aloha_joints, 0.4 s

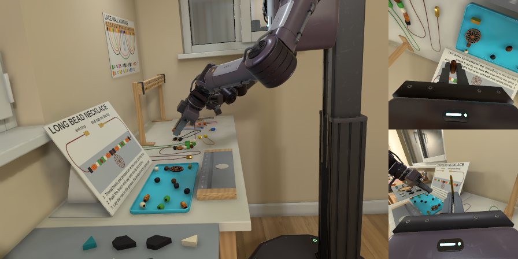R joints -25 48 -16 104 -4 32 -150, 442 -175 208, 71 71 0, 71 -71 -1, 4. L joints 31 43 -68 110 -20 -55 106, 491 71 149, 60 -19 -77, -8 95 -29, 15. Torso joints 835. Base. Camera 305 1141 417, 11 -96 -24, -99 -9 -8
[0.548, 0.758, -1.183, 1.925, -0.353, -0.956, 1.855, 0.13, -0.438, 0.831, -0.283, 1.818, -0.076, 0.566, -2.625, 0.03, 0.835, 0.000, 0.000, 0.000]

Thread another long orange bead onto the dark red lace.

[0.723, 0.677, -1.696, 2.007, 0.571, -0.862, 1.166, 0.08, -0.438, 0.832, -0.283, 1.817, -0.077, 0.566, -2.625, 0.00, 0.836, 0.000, 0.000, 0.000]
